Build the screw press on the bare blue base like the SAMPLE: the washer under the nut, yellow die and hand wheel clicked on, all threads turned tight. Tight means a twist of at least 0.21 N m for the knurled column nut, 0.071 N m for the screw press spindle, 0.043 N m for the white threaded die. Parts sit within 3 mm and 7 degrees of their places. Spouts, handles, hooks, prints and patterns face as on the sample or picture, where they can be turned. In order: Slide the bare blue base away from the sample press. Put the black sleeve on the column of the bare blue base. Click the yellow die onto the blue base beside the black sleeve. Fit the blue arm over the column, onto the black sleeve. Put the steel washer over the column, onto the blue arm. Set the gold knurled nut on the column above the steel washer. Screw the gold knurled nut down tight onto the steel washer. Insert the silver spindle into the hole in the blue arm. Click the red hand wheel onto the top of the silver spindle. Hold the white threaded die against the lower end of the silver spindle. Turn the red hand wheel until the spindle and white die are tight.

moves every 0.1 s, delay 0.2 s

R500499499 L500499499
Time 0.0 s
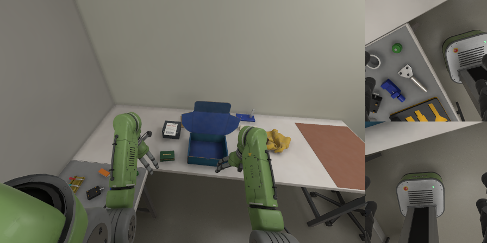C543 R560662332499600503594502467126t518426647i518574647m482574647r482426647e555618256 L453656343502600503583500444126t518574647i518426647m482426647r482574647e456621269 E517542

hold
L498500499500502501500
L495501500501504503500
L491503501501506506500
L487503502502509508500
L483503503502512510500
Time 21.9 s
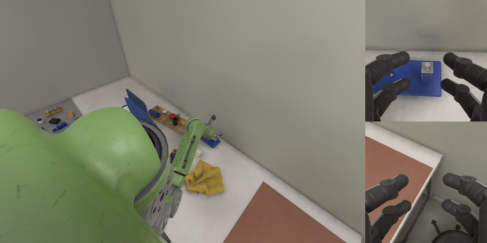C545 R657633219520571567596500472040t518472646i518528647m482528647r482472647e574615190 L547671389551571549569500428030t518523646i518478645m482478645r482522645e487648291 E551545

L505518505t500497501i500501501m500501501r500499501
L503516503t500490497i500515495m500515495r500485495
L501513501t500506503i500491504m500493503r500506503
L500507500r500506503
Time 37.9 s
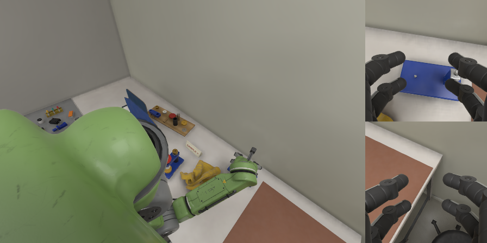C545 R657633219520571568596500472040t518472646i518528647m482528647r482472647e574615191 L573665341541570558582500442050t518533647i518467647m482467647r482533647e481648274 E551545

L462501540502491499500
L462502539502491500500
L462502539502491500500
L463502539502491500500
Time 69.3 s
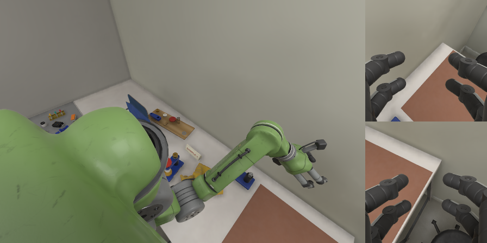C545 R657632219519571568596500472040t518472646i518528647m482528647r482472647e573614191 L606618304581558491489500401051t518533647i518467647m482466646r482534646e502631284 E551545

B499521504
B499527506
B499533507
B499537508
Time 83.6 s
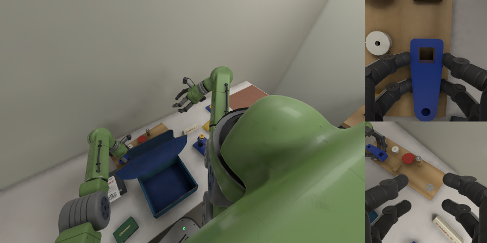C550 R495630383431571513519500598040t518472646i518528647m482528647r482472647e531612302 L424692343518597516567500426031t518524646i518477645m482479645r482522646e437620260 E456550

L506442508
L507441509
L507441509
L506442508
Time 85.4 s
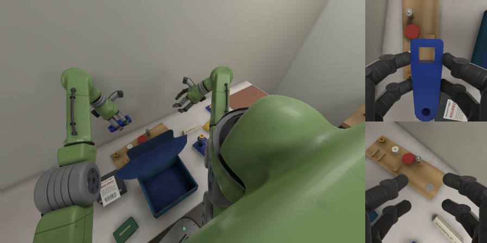C550 R495630383431571513519500598040t518472646i518528647m482528647r482472647e532612302 L430632353518597517567500426031t518524646i518477645m482479645r482522646e438591271 E456550

B499484497
B499480496
B499475495
B499471494
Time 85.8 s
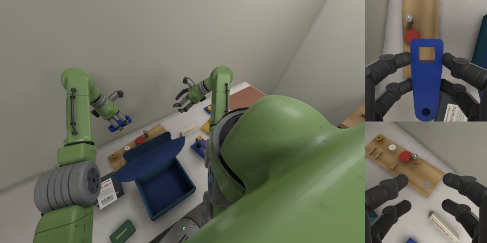C550 R496630383431571513519500598040t518472646i518528647m482528647r482472647e532612302 L430632354519597517567500426031t518524646i518477645m482479645r482522646e439591271 E456550

B499467494
B499464493
B499460492
B498457491
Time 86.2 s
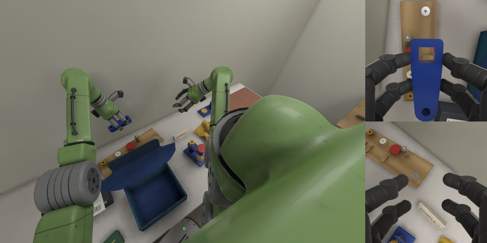C550 R496630383431571513519500598040t518472646i518528647m482528647r482472647e532612302 L430632354518597517567500426031t518524646i518477645m482479645r482522646e439591271 E456550

B498454491
B498451490
B498448489
B498446489
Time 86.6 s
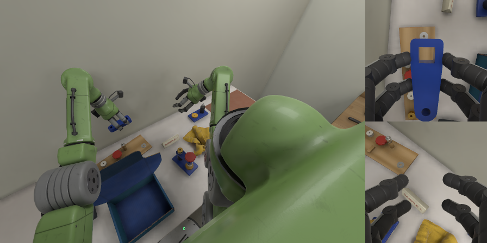C550 R496630383431571513519500598040t518472646i518528647m482528647r482472647e532612302 L430632354519597517567500426031t518524646i518477645m482479645r482522646e439591271 E456550

B498444489
B498442489
B498441488
B498440488
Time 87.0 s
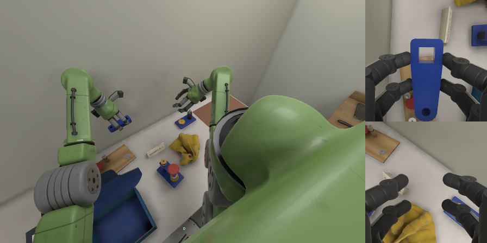C550 R496630383431571513519500598040t518472646i518528647m482528647r482472647e532612302 L430632354518597516567500426031t518524646i518477645m482479645r482522646e439591271 E456550

B498440488
B498439488
B498440488
B497440488
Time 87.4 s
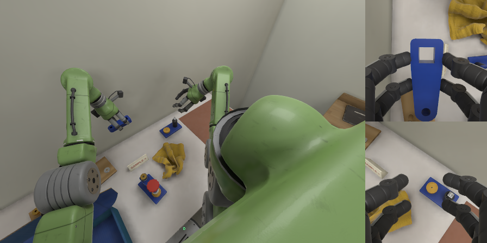C550 R495630383431571513519500598040t518472646i518528647m482528647r482472647e531612302 L430632353518597516567500426031t518524646i518477645m482479645r482522646e438591270 E456550

Lt500486495i500519494r500481493 B497441488
B498442488
B498443489
B498445489
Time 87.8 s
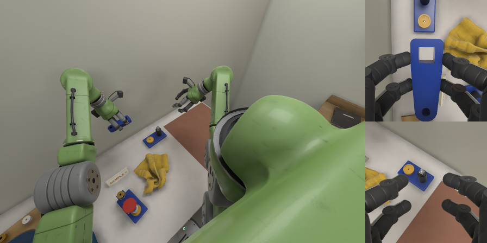C550 R495630382431571513519500598040t518472646i518528647m482528647r482472647e531612301 L430632353518597516567500426031t518524646i518476646m482479645r482522646e438591270 E456550

B498447490
B499450490
B498453491
B498456491
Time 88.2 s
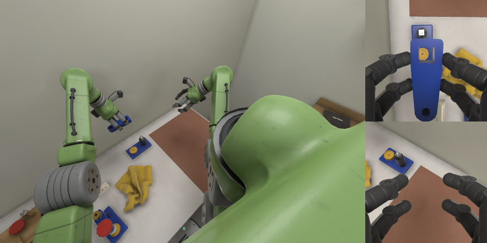C550 R495630382431571513519500598040t518472646i518528647m482528647r482472647e531612301 L429632353518597516567500426031t518524646i518476646m482479645r482522646e438591270 E456550

B498459492
B499462492
B499466493
B499470494
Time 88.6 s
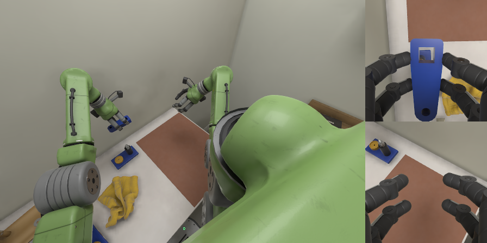C550 R495630382431571513519500598040t518472646i518528647m482528647r482472647e531612301 L429632353518597516567500426031t518524646i518476646m482479645r482522646e438591270 E456550

B499475495
B500479496
B500483497
B500487498
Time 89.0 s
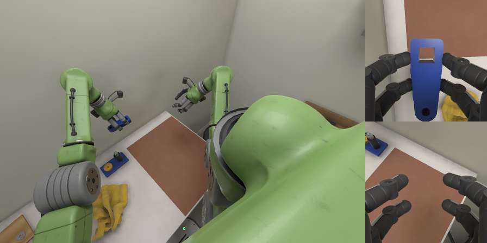C550 R495630382431571513519500598040t518472646i518528647m482528647r482472647e530612301 L429632353518597516567500426031t518524646i518476646m482479645r482522646e437591270 E456550

B499492498
hold
hold
hold
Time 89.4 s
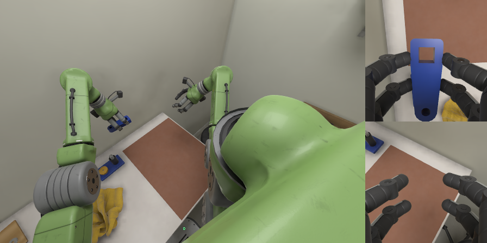C550 R495630382431571513519500598040t518472646i518528647m482528647r482472647e531612301 L429632353518597516567500426031t518524646i518476646m482479645r482522646e438591270 E456550

hold
hold
hold
hold
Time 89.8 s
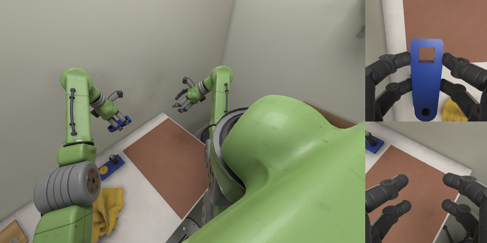C550 R495630383431571513519500598040t518472646i518528647m482528647r482472647e532612302 L430632354519597517567500426031t518524646i518476646m482479645r482522646e439591271 E456550

hold
hold
hold
E501500
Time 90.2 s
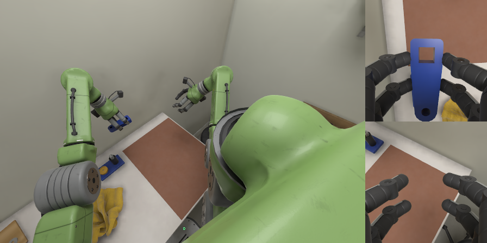C550 R495630383431571513519500598040t518472646i518528647m482528647r482472647e531612301 L430632353518597516567500426031t518524646i518476646m482479645r482522646e438591270 E456550

E513501
E537502
L501498498 E569502
E602503
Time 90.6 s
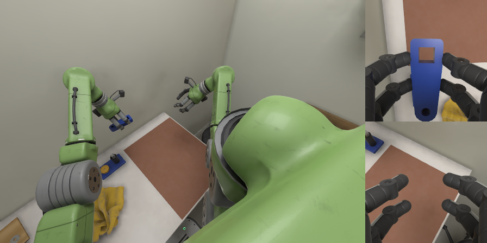C550 R503630383432571517524500597040t518472646i518528647m482528647r482472647e535612300 L436632357519597516564500423031t518524646i518476646m482479645r482522646e441591274 E459550

E629504
E647505
E654505
E651505
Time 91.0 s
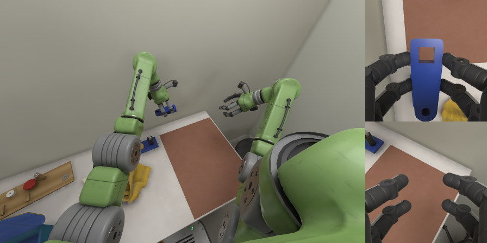C551 R576630364448571547567500574040t518472646i518528647m482528647r482472647e565611276 L505632372524597505520500402031t518524646i518476646m482479645r482522646e469590297 E487551

E637504
E613504
E581503
hold
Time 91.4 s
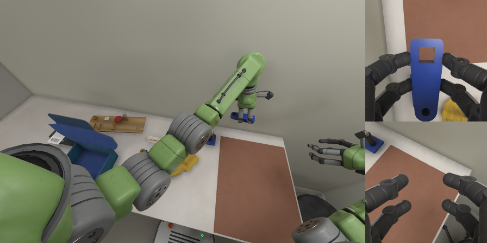C552 R640629297484571568597500523040t518472646i518528647m482528647r482472647e581611231 L587631345523597490460500408031t518524646i518476646m482479645r482522646e514590303 E521552

hold
hold
hold
hold
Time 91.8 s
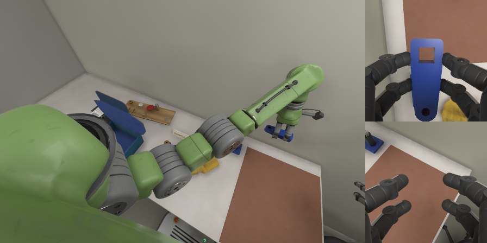C553 R649629274495571570600500507040t518472646i518528647m482528647r482472647e581611218 L604631330521597487446500416031t518524646i518476646m482479645r482522646e526590300 E530552

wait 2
L496488500
L492483502
L481499507500499500500
L469523511500498500500
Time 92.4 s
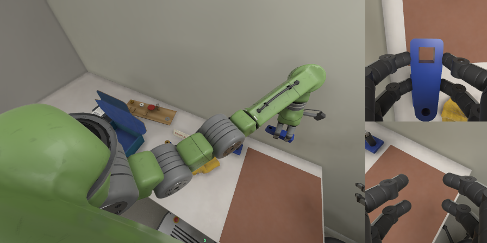C553 R649629274495571570600500507040t518472646i518528647m482528647r482472647e580611218 L603628330521597487446500416031t518524646i518476646m482479645r482522646e526588300 E531552

L463537514500497500500
L463540515
L464541515500498500500
L465541514500498500500
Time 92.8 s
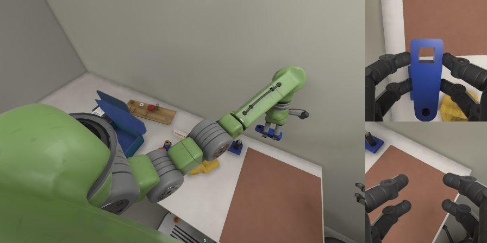C553 R649629274495571570600500507040t518472646i518528647m482528647r482472647e581611218 L591639335522597487449500414031t518524646i518476646m482479645r482522646e515601300 E531552

L465541514500497501500
L465540514
L467538513500498500500
L470534512500498500500
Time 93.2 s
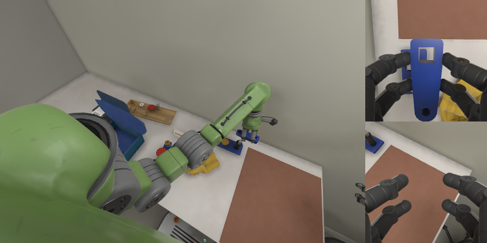C553 R650629274495571570600500507040t518472646i518528647m482528647r482472647e581611218 L577657342522597488452500412031t518524646i518476646m482479645r482522646e505614299 E531552

L477524509
L485515506501499500500
Re501499501 L492507502e497510500
hold
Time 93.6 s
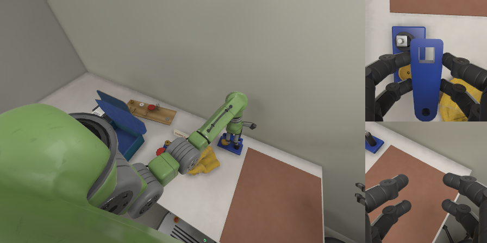C553 R650629274495571570600500507040t518472646i518528647m482528647r482472647e581611218 L567670346522597488454500411031t518524646i518476646m482479645r482522646e499621299 E531552

L499497499
hold
hold
hold
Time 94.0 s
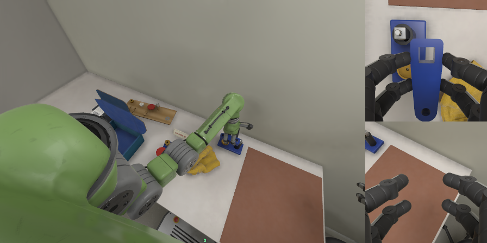C553 R650628274495571570600500507040t518472646i518528647m482528647r482472647e581610218 L565671347522597489454500411031t518524646i518476646m482479645r482522646e498621299 E531552

hold
hold
L499499499
hold
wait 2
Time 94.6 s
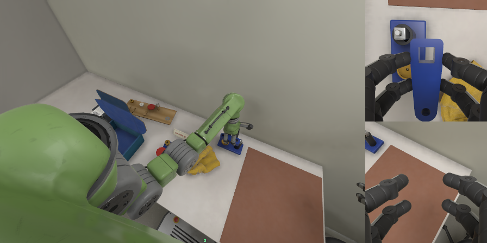C553 R650628274495571570600500507040t518472646i518528647m482528647r482472647e581610218 L566671347522597489454500411031t518524646i518476646m482479645r482522646e498621298 E531552

L505498503
L512498507
L517499511
L518500512
L515501509
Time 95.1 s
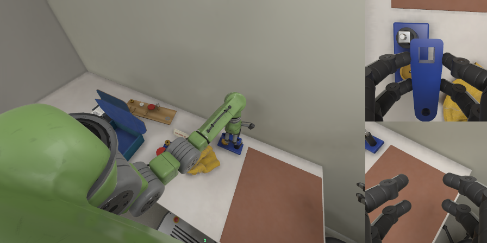C553 R650628274495571570600500507040t518472646i518528647m482528647r482472647e581610218 L570671349522597489454500411031t518524646i518476646m482479645r482522646e503619302 E531552

L509503506
L503505502
L500506500
L499507499i500518495m500519493
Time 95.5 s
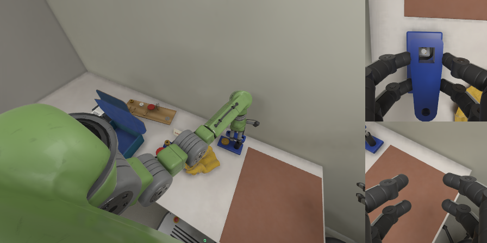C553 R649628274495571570600500507040t518472646i518528647m482528647r482472647e580610218 L575673352522597489454500411031t518524646i518476646m482479645r482522646e506616305 E531552

L498507500500501500500
L498508500
L499509500
L498510499
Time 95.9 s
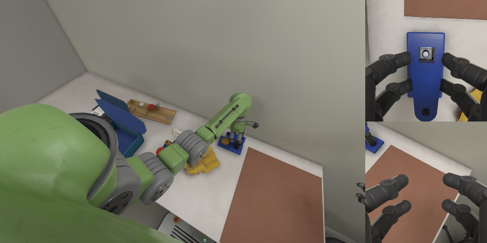C553 R650628274495571570600500507040t518472646i518528647m482528647r482472647e581610218 L576677353522597488453500412031t518524646i518476646m482479645r482522646e507617306 E531552

L498508499
L498504499
hold
L498500499
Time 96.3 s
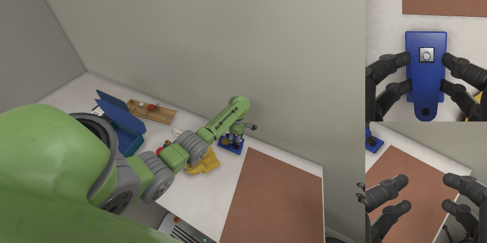C553 R650628274495571570600500507040t518472646i518528647m482528647r482472647e581610218 L576681353522597488453500412031t518524646i518476646m482479645r482522646e507618305 E531552

hold
L498501500t500490497i500514496m500515495r500485495
L498500500t500497499i500505499m500505499r500495499
L498499499t500501500i500499500m500499500r500501500
Lt500501500i500499500m500499500r500501500
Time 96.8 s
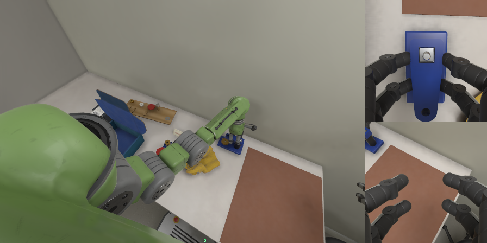C553 R650628274495571570600500507040t518472646i518528647m482528647r482472647e581610218 L576681353522597488453500412032t518524646i518476646m482478645r482522646e507618306 E531552

Lt500502500i500498500m500498500r500502500
Lt500502500i500498500m500498500r500502500
L499497500t500504500i500497500m500497500r500503500
L499490500t500502500i500496500m500496500r500504500
L499482499t500502500m500496500r500504500
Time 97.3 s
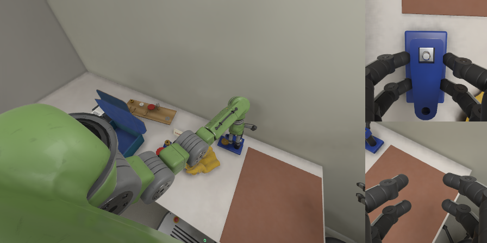C553 R650628274495571570600500507040t518472646i518528647m482528647r482472647e581610218 L576681353521597488453500412038t518527646i518473646m482476646r482525646e507618305 E531552

L498480499t500501501m500496501
L498482499r500502500
L498489500t500501501
hold
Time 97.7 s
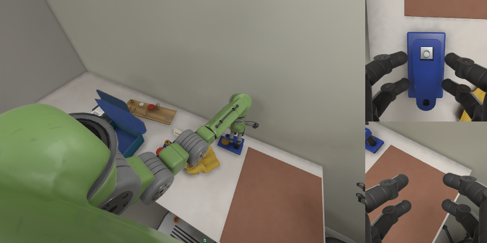C553 R650628274495571570600500507040t518472646i518528647m482528647r482472647e581610218 L576675353522597489453500412044t518530646i518470646m482471646r482529646e507616305 E531552

Lm500499500
hold
Lt500501500r500501501
Lt500507502i500493502m500493502r500507502
